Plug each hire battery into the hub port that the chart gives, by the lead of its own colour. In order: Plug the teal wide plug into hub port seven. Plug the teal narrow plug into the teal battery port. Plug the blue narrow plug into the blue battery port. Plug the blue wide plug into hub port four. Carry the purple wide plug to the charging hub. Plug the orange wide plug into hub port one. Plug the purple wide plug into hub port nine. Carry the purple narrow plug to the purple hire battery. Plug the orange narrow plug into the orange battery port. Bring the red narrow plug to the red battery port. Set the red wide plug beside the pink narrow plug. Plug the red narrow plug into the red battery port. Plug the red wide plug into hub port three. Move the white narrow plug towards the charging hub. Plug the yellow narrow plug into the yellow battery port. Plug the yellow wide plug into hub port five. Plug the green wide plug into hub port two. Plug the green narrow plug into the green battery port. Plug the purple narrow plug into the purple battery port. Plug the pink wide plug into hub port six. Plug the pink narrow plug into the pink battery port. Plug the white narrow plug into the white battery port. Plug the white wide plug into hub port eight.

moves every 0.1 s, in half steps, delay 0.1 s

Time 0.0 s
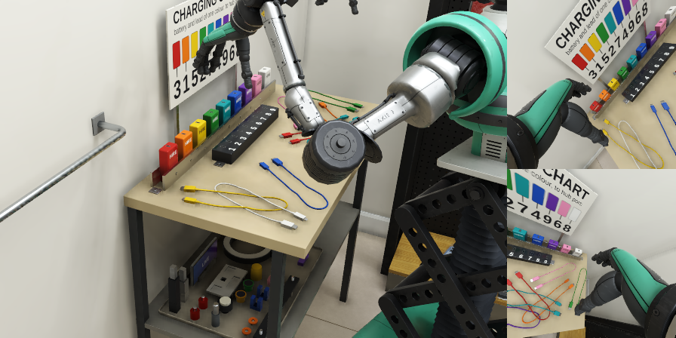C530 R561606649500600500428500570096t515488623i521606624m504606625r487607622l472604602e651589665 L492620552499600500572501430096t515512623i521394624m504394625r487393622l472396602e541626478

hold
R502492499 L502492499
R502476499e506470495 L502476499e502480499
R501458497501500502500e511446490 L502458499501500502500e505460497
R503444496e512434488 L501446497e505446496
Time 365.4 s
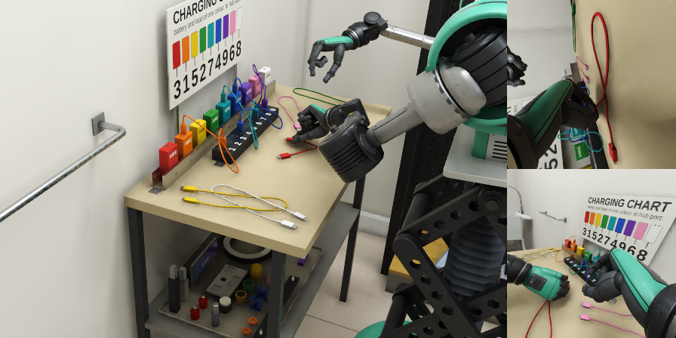C530 R552649632470578445410458490014t515526625i515567625m507544574r491540566l478539559e661629624 L536684606422561514483500401000t515464624i516442626m506456568r490460559l479460554e552634495

L500472500m500500497l500499498
L500480500t501488496m500500497
Lr500499499l500499499
Li501514495m500499498
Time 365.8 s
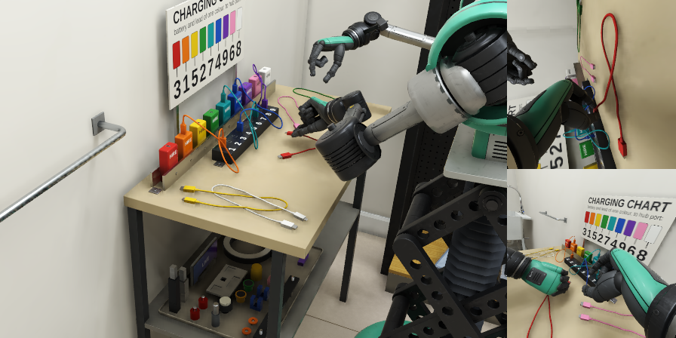C530 R552649632470578445410458490014t515526625i515567625m507544574r491540566l478539559e661629624 L536679606422561514483500402001t515465625i517442626m506456564r490459557l478459552e551633495

hold
Lt502487496r500499499
hold
hold
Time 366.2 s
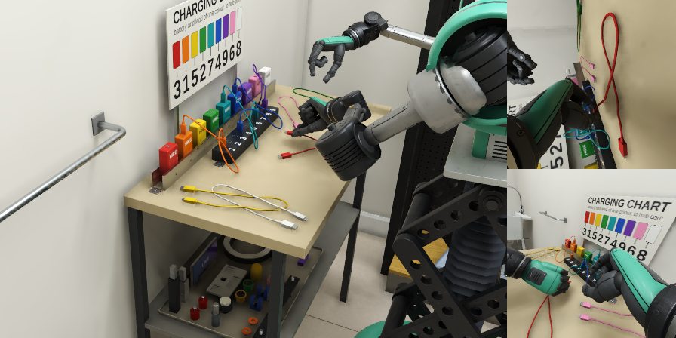C530 R552649632470578445410458490014t515526625i515567625m507544574r491540566l478539559e661629624 L536679606422561514483500401001t515465624i516442626m506455563r490458556l478458551e550633495

L498486496500498500500
L497470493499498498500
L492448486500498496500
L489430481500496496500e471478484
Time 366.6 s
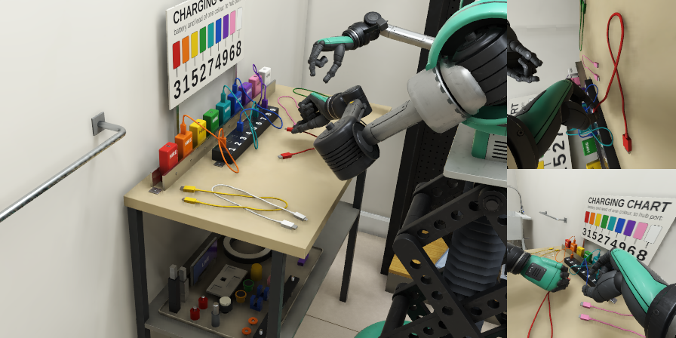C530 R552649632470578445410458490014t515526625i515567625m507544574r491540566l478539559e661629624 L536676606422562513484500401001t515465624i516442626m506455563r490458556l478458551e550632494

L487420475499494494500t502486495i503515494r499499500e469474483
L483422471500492491500t501483494i503518493e471476480
L475440459501488487500t502481493i504521491e476484469
L467458445500484485500t502478492i504523490e477490458
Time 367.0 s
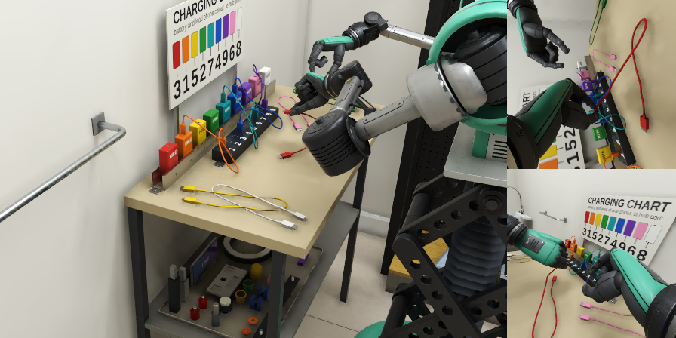C530 R552649632470578445410458490014t515526625i515567625m507544574r491540566l478539559e661629624 L533659600426566510488502401001t515465624i516442626m506455563r490457556l478458551e543627490

L459476431500482480500t503476490i505525488e480494445
L453486422499480478500t503473489i504528487e483496437
L451492419498480477500e486494434
L453494418500478476500e488492433
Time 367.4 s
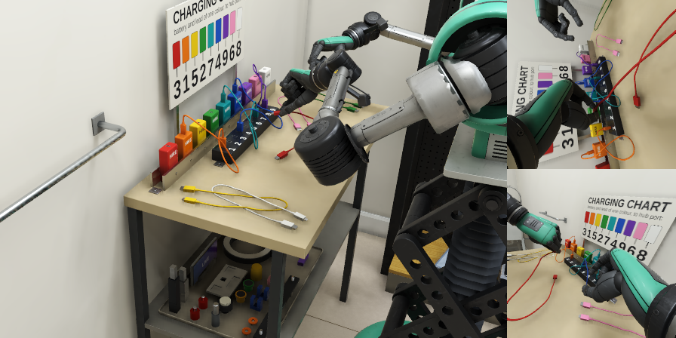C530 R552649632470578445410458490014t515526625i515567625m507544574r491540566l478539559e661629624 L525655586434575502500503400001t515464624i516443626m506455562r490457556l478458551e539626479

L452492421501478478500
L452494421499480478500
L452494425500480476500t504477491i505524489
L451492434500478476500t503485495i503517493r500499499
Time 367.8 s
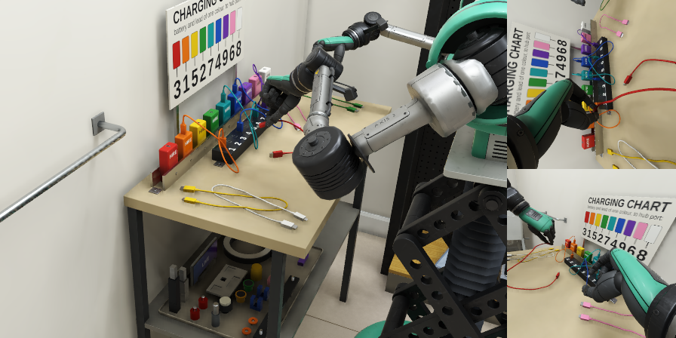C530 R552649632470578445410458490014t515526625i515567625m507544574r491540566l478539559e661629624 L514654567450586493517502401000t514464624i516443626m506455562r490457556l478458551e537624465

L449490453505476476500t502487496i502514495
L448488472507476475500t501488496
L448488486508474474500
L447488495508474474500
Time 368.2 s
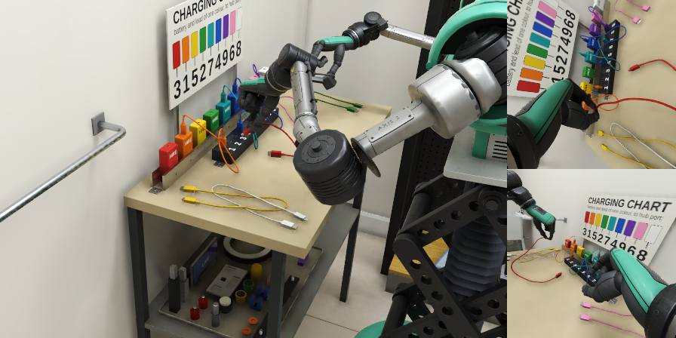C530 R552649632470578445410458490014t515526625i515567625m507544574r491540566l478539559e661629624 L504652558468594490534501406001t515465625i516442626m506455562r490456556l478458551e537622457

L448490497511474475500
L448488497511474475500
L448488497512474477500
L448488497514474478500
